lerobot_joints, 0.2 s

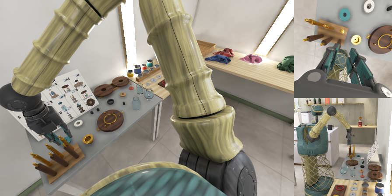R joints 138 12 52 121 -53 -52 72, 541 71 214, 0 -1 -100, 11 -99 1, 32. Torso joints 576. Camera 114 -53 669, 56 -47 -68, -64 -77 0
{"j1.pos": 137.5, "j2.pos": 12.2, "j3.pos": 51.6, "j4.pos": 120.6, "j5.pos": -53.5, "j6.pos": -51.8, "j7.pos": 72.3, "grip.pos": 29, "t1.pos": 575.7}

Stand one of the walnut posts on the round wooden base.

{"j1.pos": 136.6, "j2.pos": 10.0, "j3.pos": 51.6, "j4.pos": 120.2, "j5.pos": -53.9, "j6.pos": -49.7, "j7.pos": 73.1, "grip.pos": 29, "t1.pos": 575.7}
